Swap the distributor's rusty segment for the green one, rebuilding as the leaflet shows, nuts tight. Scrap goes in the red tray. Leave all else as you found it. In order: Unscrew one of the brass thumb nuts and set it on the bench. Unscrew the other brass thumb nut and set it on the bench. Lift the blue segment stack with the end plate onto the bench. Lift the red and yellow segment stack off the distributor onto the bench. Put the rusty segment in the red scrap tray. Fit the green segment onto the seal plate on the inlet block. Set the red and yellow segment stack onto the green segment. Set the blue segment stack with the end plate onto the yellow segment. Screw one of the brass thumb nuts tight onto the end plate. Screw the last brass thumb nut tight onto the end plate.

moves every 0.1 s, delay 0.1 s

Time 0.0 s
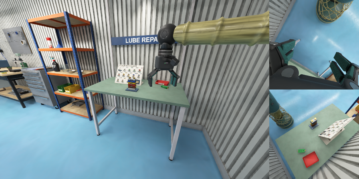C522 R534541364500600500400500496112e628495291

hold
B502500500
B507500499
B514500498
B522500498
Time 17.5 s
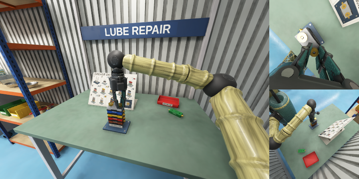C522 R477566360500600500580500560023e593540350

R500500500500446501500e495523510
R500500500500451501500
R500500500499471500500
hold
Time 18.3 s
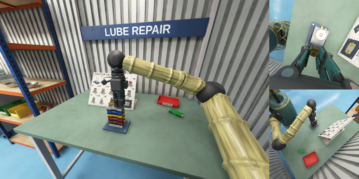C522 R477566360500600500516500599023e590548354

R500500500500500500511
hold
hold
hold
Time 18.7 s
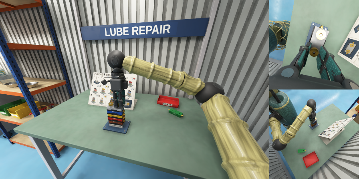C522 R477566360500600500516500599034e590549354

R499500499500505500500
R499500500500525500500
R500500500500544500500e506482492
R500499499500552500500e506481491
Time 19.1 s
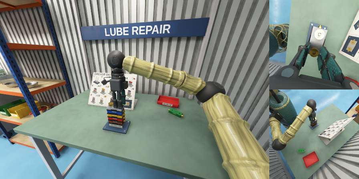C522 R476566360500600500549500587034e592544352

R500500500500554500500
R500499500500554500500e505478489
R500498499500554500500e504480490
R500500500500554500500
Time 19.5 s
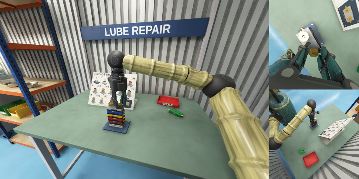C522 R477566360500600500597500524034e594535348

R500500500500554500500e503477488
R500499500500553500500
R500499500500553500500e501477487
R500499500500554499500e500478487
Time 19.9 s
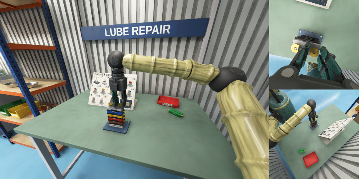C522 R477567360500600500584500446034e595524342

R499499500500554500500
R499500500500554500500e499475484
R500499499500555500500e498476484
R500499500500555500500
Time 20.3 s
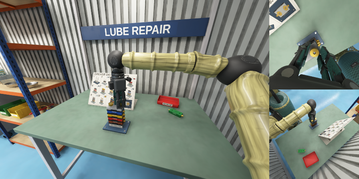C522 R477567360500600500517500401034e594514335

R500499500500556500500e496473481
R500499499500556499500
R500500500500556499500e492473480
R499499500500556500500
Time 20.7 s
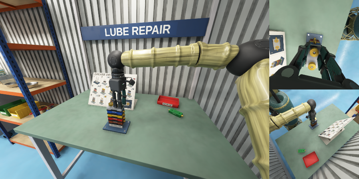C523 R477567360501600500446500416034e592502326

R500499500500557500500e490473477
R500499499500558500500
R499500499500558500500e485471473
R499499499500558499500
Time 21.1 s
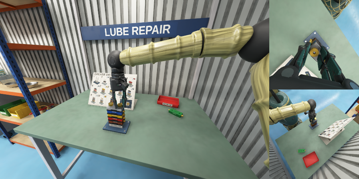C523 R477567360500600500401500488034e586489315

R500500500500559499500e479471470
R500499500500559500500
R500500500500559500500e474473467
R499499500500559499500e470474466
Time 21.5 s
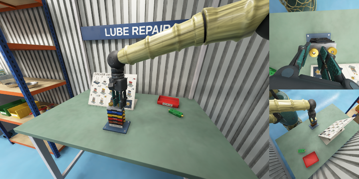C522 R477567360500600499437500578034e576476301

R499500499500558499500e466475465
R500500499501558499481e463477463
R500499500501543500500
R499499500500520500500
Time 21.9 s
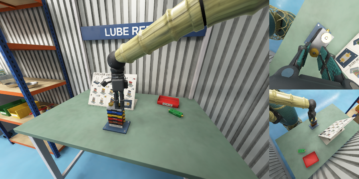C522 R477567360500600500507500600029e562467287

hold
hold
R500500500500483500500
R500500500500460500500e529514526
